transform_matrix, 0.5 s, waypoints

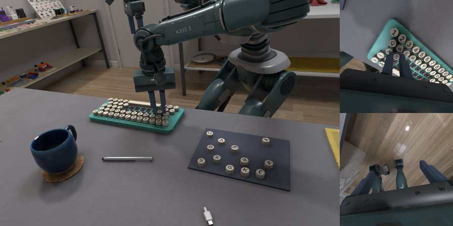R 382 -166 186, 0 0 -100, 0 -100 0, 110. L 465 230 41, 1 0 -100, 92 -39 1, 15. Base. Camera 647 794 385, -30 -80 -52, -91 41 -10
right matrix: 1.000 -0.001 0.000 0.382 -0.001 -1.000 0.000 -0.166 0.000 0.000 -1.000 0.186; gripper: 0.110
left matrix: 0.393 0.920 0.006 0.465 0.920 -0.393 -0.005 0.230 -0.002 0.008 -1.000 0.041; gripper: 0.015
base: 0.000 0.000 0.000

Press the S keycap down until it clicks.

left matrix: 0.393 0.920 0.007 0.465 0.920 -0.393 -0.005 0.229 -0.002 0.008 -1.000 0.043; gripper: 0.030
